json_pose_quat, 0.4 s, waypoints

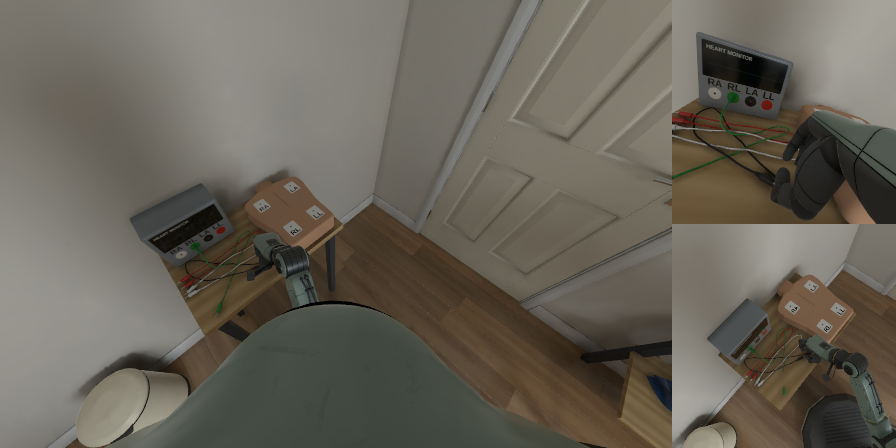R 483 254 41, 1 38 -92, 91 38 17, 5, tips 22 39 129, 24 73 131, 8 53 89, -13 48 80. Base. Camera 104 -2 749, 60 -2 -80, -3 -100 0
{"arm": {"position": [0.483, 0.254, 0.041], "rotation": [0.099, -0.530, -0.825, -0.167], "gripper": 0.005, "thumb": [0.022, 0.039, 0.129], "index": [0.024, 0.073, 0.131], "middle": [0.008, 0.053, 0.089], "ring": [-0.013, 0.048, 0.080]}, "base": [0.000, 0.000, 0.000]}

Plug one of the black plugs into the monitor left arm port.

{"arm": {"position": [0.466, 0.269, 0.005], "rotation": [0.103, -0.494, -0.847, -0.164], "thumb": [0.022, 0.040, 0.128], "middle": [0.008, 0.053, 0.090]}}
